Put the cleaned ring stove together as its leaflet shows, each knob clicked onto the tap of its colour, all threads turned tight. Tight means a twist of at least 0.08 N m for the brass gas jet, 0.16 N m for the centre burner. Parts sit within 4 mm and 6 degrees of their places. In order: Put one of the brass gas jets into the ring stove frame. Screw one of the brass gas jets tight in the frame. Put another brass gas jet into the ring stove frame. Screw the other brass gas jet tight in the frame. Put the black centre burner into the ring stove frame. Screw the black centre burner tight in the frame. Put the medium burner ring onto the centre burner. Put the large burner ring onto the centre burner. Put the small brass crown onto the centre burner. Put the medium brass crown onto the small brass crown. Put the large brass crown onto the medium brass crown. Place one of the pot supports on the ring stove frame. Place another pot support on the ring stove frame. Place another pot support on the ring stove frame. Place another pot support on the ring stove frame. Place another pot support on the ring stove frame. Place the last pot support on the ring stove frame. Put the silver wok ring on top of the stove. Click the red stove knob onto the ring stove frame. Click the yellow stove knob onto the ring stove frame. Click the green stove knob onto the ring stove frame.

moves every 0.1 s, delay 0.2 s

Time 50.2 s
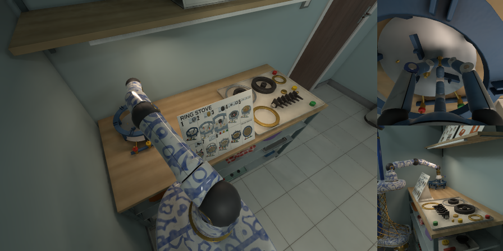C552 R431685413496600507591507459008t500488646i510505646m490506646e466600338

R499503500499519501500i500502500
Rt500499501
hold
Ri500501501
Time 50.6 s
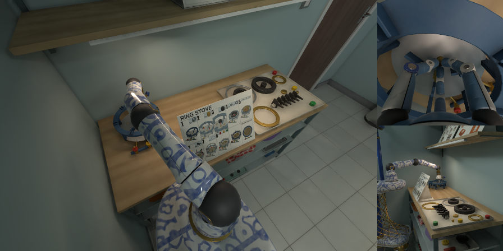C552 R431685413496600507564508423008t500488646i510506646m489506646e465601338

hold
R500502499m499498501
R500499499
R500496499m499498501
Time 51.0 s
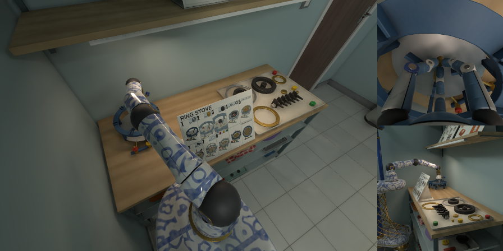C552 R431685413496600507564508423008t500488647i510506646m489506646e465600338

R501493499499497500500
R501493499500478499500m501501500
R500496500502456497500i500499500
R500499500502444497500
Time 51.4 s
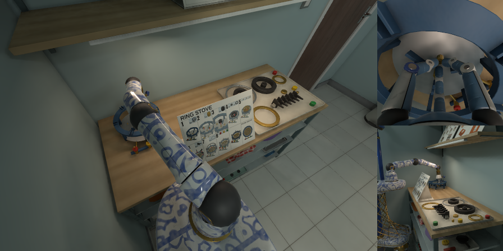C552 R431683413495600506572507431009t500487647i511507647m488504647e466599337

R500500499502441496500
R500500499502440497500
R500500500502440497500
R500500501502440497500
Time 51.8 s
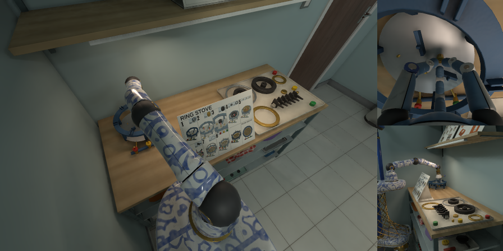C552 R431683412496600506600504507009t500487647i511506647m489505647e468597339

R500500500502440496500
R500500499502441497500
R500500499502440497500
R500500500502440497500
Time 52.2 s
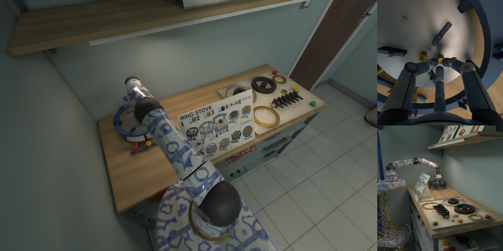C552 R431683413496600506560498580009t500487647i511506647m489505647e470596340

R500499500502440497500e503499502
R500499500502440497500
R500500500502440497500
R500500500503440497500
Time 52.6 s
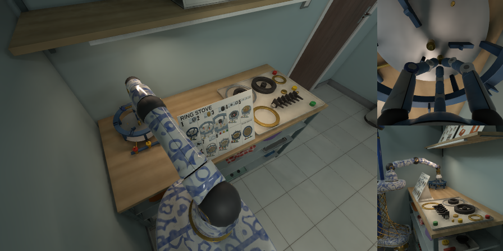C552 R431683413496600506479493597009t500487647i511506647m489505647e472595341

R500500499503440496500
R500500499502441496500
R500500500502441496500
R500500500502440497500
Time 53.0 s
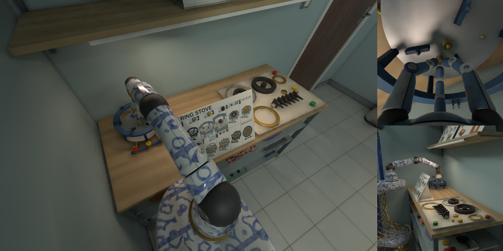C552 R431683413496600506412493547009t500487647i511506647m489505647e474595343

R500499499502440497500
R500500500502440497500
R500500500502440496500
R500500500502440496500
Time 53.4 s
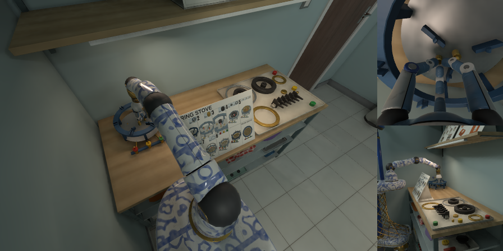C552 R431683413495600506407498464009t500487647i511506647m489505647e477594345

R500500499502440497500
R500500500502440497500
R499500500503440497500
R500500500503440497500
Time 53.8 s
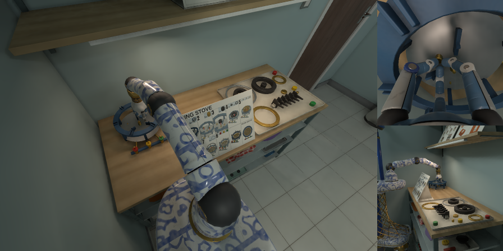C552 R431683413496600506466504406009t500487647i511506647m489505647e480595347

R500499499502443497500
R500499500501462498500
hold
R500500500500497500500
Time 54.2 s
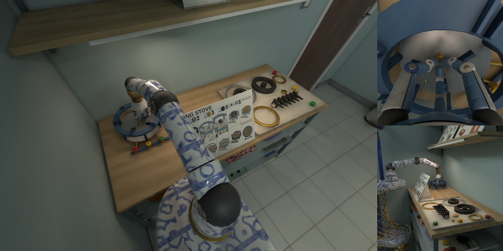C552 R431683413496600506539507408009t500487647i511506647m489505647e482596348

hold
hold
hold
R500504500
R500508500
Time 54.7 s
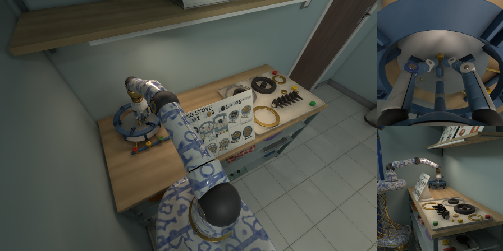C552 R431683413496600506542507409009t500487647i511506647m489505647e482596348

R500509501501500500500
R499508501501503500500
R499507500499520501500m500501499
R499505500498541503500
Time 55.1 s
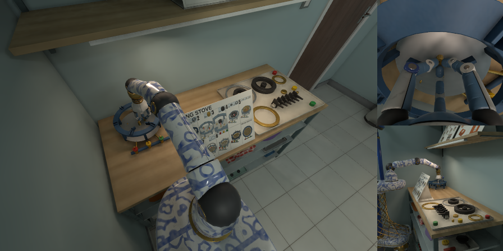C552 R431685413496600507540508409008t500488647i510507646m489505647e481597349

R500504500498553503500
R500504500498556503500
R500503500497556503500i501500501
R501503500497557504500
